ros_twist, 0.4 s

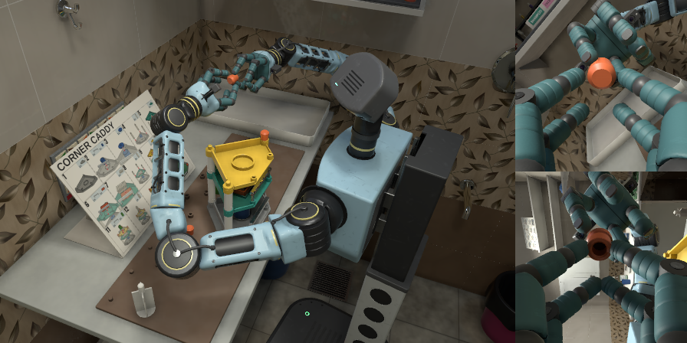R 405 -13 406, 0 100 0, 0 0 -100, 15, tips 19 -17 130, 19 14 130, -19 6 128, -19 -6 128. L 438 15 394, -2 -100 2, -71 0 -71, 27, tips 19 22 131, 19 -21 131, -19 -19 131, -19 20 131. Base. Camera -134 835 904, 38 -68 -63, -85 -52 4

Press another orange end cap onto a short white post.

right_twist: {linear: {x: 0.000, y: 0.000, z: 0.000}, angular: {x: 0.00, y: 0.00, z: 0.00}}
right_gripper: {position: 0.000}
right_thumb: {thumb_x: 0.000, thumb_y: 0.000, thumb_z: 0.000}
right_index: {index_x: 0.000, index_y: 0.000, index_z: 0.000}
right_middle: {middle_x: 0.000, middle_y: 0.000, middle_z: 0.000}
right_ring: {ring_x: 0.000, ring_y: 0.000, ring_z: 0.000}
left_twist: {linear: {x: 0.000, y: -0.006, z: 0.000}, angular: {x: 0.00, y: 0.00, z: 0.00}}
left_gripper: {position: 0.025}
left_thumb: {thumb_x: 0.000, thumb_y: -0.007, thumb_z: 0.001}
left_index: {index_x: 0.000, index_y: 0.005, index_z: 0.000}
left_middle: {middle_x: 0.000, middle_y: 0.003, middle_z: 0.000}
left_ring: {ring_x: 0.000, ring_y: -0.006, ring_z: 0.000}
cmd_vel: {linear: {x: 0.000, y: 0.000}, angular: {z: 0.000}}
